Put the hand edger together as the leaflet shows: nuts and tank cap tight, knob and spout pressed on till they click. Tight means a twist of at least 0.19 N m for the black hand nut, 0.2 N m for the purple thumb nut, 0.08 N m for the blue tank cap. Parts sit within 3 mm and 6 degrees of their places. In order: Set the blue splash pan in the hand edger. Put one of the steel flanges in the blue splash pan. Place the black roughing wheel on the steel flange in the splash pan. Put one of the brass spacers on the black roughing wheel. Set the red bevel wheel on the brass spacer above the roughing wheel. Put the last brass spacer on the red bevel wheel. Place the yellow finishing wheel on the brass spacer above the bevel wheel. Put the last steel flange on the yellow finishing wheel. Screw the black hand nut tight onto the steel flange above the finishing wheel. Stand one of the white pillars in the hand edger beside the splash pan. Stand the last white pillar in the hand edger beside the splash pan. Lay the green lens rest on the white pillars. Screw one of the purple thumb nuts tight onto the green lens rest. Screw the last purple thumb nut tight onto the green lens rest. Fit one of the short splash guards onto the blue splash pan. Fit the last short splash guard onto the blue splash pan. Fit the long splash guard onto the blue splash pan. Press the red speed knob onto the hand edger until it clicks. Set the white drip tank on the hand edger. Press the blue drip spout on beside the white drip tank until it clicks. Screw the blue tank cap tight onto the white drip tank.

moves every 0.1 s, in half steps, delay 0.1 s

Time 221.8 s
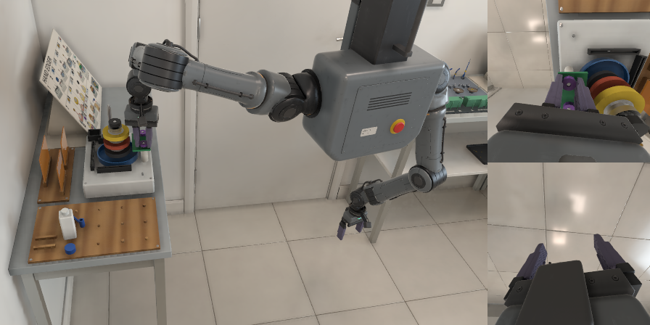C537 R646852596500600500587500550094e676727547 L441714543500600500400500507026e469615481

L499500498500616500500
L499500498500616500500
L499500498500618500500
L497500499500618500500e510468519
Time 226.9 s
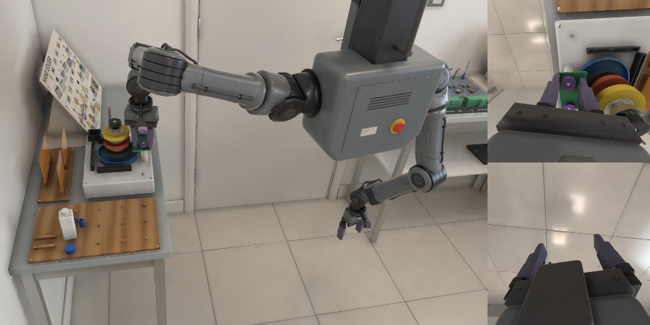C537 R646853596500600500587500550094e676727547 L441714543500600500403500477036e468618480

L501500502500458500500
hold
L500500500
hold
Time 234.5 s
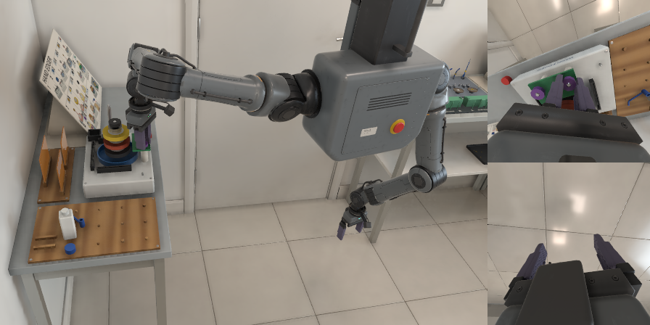C537 R646853596500600500587500550094e676727547 L441715543500600500459500409024e468620479

L500500500500614500500e505474509
L500500500500614500500
L500500500500614500500
L500500500502614499500
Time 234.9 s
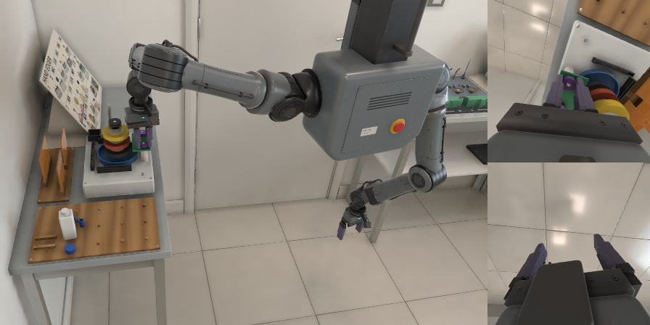C537 R646853596500600500587500550094e675727548 L441715543500600500404500473024e468615481

L500500500502614499500
L500500500500614500500
L500500500500614500500e509470518
L500500500500614500500
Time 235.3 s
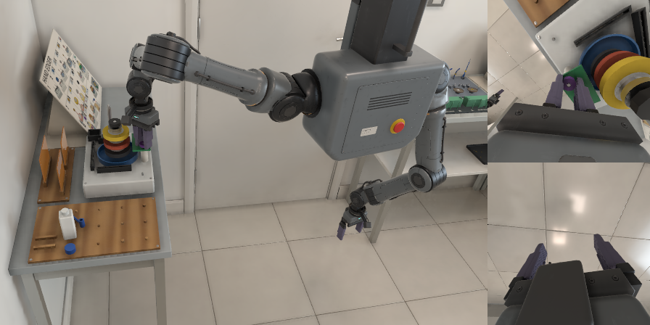C537 R646853596500600500587500550094e675727548 L441715543500600500418500557024e470611484

L500500500500614500500
L500500500500614500500
L500500500500614500500
L500500500500614500500
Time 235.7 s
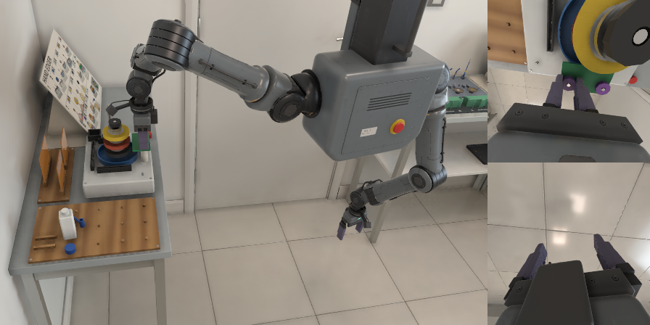C537 R646853596500600500587500550094e676727547 L442715543500600500492500600024e472605487

L500500500500614500500e509470527
L498500501500614500500
L498500501500614500500
L498500501500616500500
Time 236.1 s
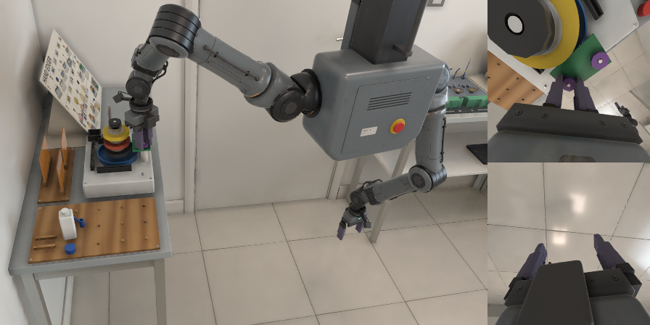C537 R646853596500600500587500550094e676727547 L442715543500600500571500570024e474598493

L500500500500614500500
L500500500500614500500e513474534
L500500500500614500500e508484523
L500500500500614500500e504494512
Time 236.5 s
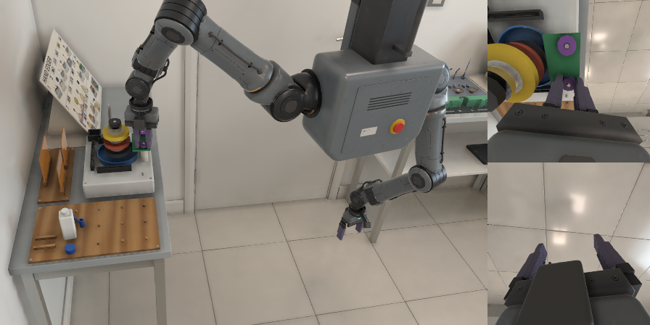C537 R646853596500600500587500550094e676727547 L441715543500600500599500489024e476593499

L500500500500612500500e501498506
L500500500500588500500e498504496
L500500500500558500500
L500500500499530498500
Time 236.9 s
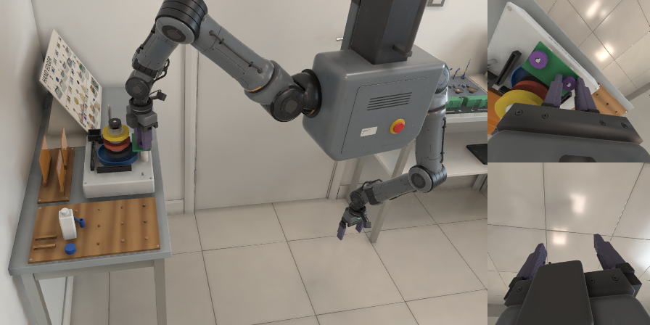C537 R646853596500600500587500550094e676727547 L441715543500600500568500427027e477592500

hold
L500500500500504500500
hold
hold
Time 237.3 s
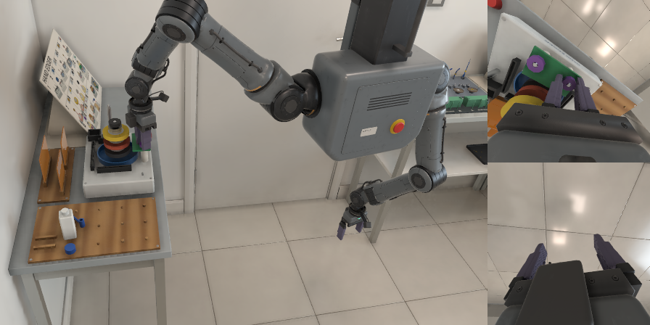C537 R646852596500600500587500550094e676727547 L441715543500600500562500421026e477592500

L500500500500524500500
L500500500500542500500
L500500500500530500500
L500500500500512500500
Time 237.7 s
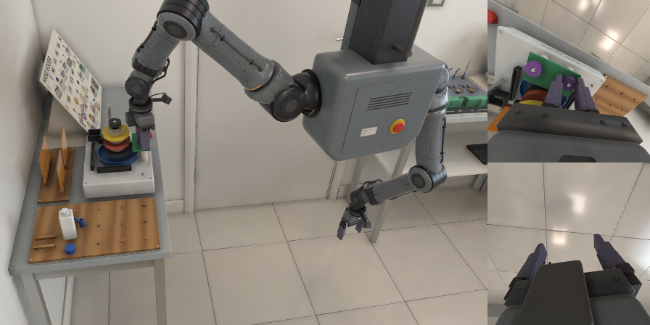C537 R646853596500600500587500550094e676727547 L441715543500600500546500411026e477591502

L500500500
hold
L500500500500504500500
L500500500500522500500
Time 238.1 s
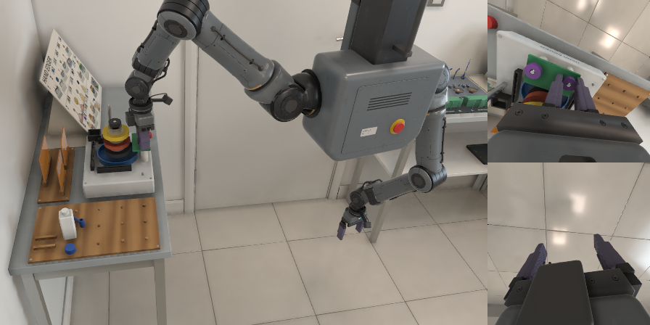C537 R646853596500600500587500550094e676727547 L441715543500600500543500410025e477591502

L500500500500540500500
L500500500500530500500
hold
hold
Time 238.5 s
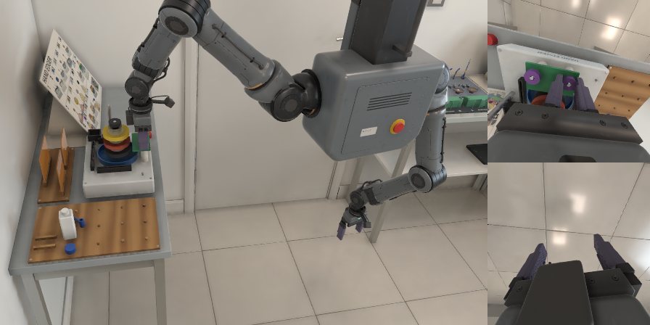C537 R646853596500600500587500550094e676727547 L441715543500600500526500403025e478590504

L500500500500502500510
hold
hold
hold
L500500500500502500500
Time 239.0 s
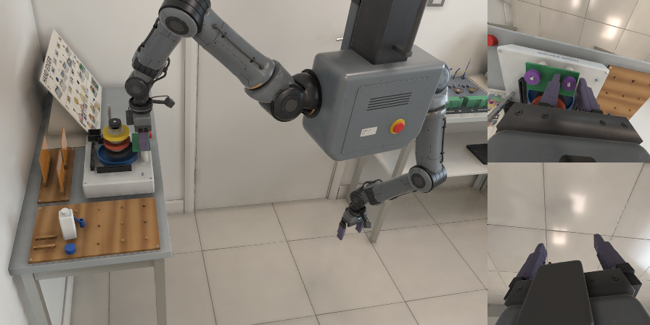C537 R646853596500600500587500550094e676727547 L441715543500600500525500403035e478590504

hold
hold
hold
L500478500
L500450500e522482477
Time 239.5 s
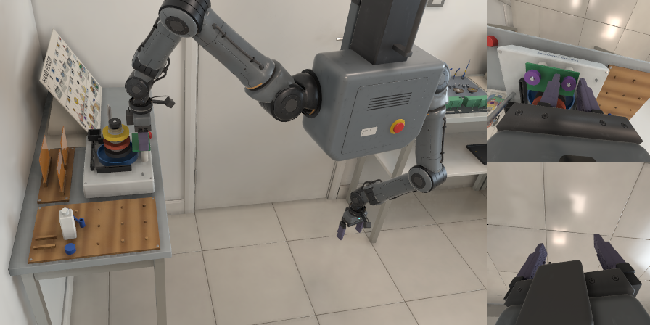C537 R646853596500600500587500550094e676727547 L441715543500600500524500403035e478590504

L495418498500496500500e530480455
L486400496500490500500e527490440
L468410487499476498500e513502452
L447436480499460498489e501506481
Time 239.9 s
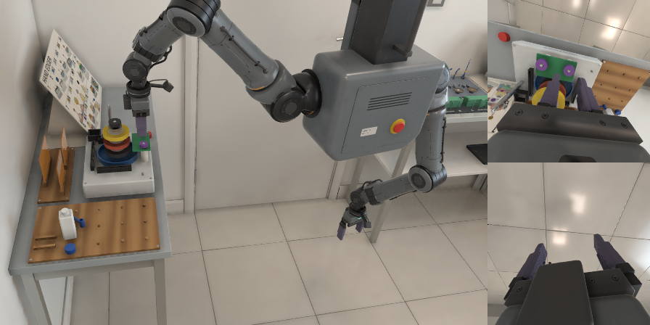C537 R646852596500600500587500550094e676727547 L440698543500600500528500404035e484586495

L420472472500442500500e481518503
L399502463500426500500
L392528457500420500500
L390544458498418501500
